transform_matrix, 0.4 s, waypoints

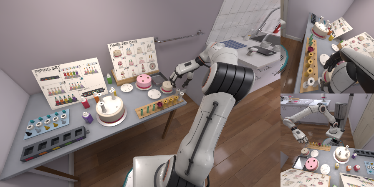R 604 -165 936, 0 1 -100, 15 99 1, 44, tips 21 34 176, 33 99 178, 9 99 178, -14 57 94, -30 56 84. Base. Camera 23 151 1460, 70 -3 -72, -5 -100 0
matrix: -0.989 0.149 -0.003 0.604 0.149 0.989 0.009 -0.165 0.004 0.009 -1.000 0.936; gripper: 0.044; thumb: 0.021 0.034 0.176; index: 0.033 0.099 0.178; middle: 0.009 0.099 0.178; ring: -0.014 0.057 0.094; little: -0.030 0.056 0.084
base: 0.000 0.000 0.000

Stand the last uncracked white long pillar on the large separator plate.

matrix: -0.989 0.148 -0.002 0.609 0.148 0.989 -0.001 -0.177 0.001 -0.001 -1.000 0.922; index: 0.034 0.100 0.178
base: 0.001 0.000 0.000
